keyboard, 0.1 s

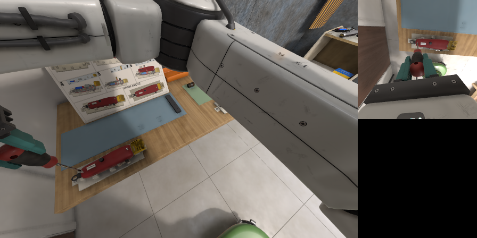R -307 235 83, -2 100 3, 71 0 71, 31. Base. Head -28 54. Camera 1304, 0 81 58, 100 0 0

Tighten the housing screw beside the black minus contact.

> d1 f1 q10 x10
